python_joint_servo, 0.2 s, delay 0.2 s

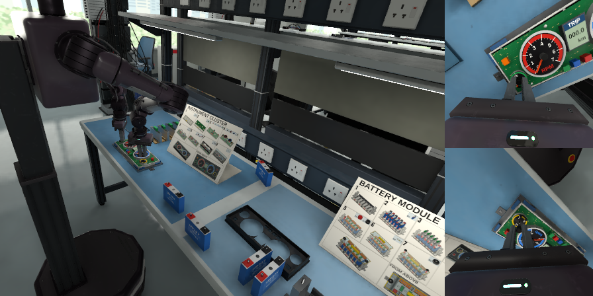R joints 61 14 -108 94 -58 -34 120, 333 23 78, 10 10 -99, -70 72 0, 12. L joints 71 57 -125 102 -41 -19 -85, 336 293 50, 0 0 -100, -57 -83 0, 12. Torso joints 857. Base. Camera -147 -1049 764, 61 63 -48, 75 -66 9
right.servo_j([1.072, 0.244, -1.887, 1.638, -1.018, -0.586, 2.091])
right.gripper.move(0.012)
left.servo_j([1.247, 1.000, -2.180, 1.775, -0.715, -0.330, -1.490])
left.gripper.move(0.012)
torso.move(0.857)
base.move(0.000, 0.000, 0.000)

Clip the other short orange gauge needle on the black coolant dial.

right.gripper.move(0.000)
left.servo_j([1.242, 0.995, -2.180, 1.768, -0.711, -0.328, -1.491])
left.gripper.move(0.027)
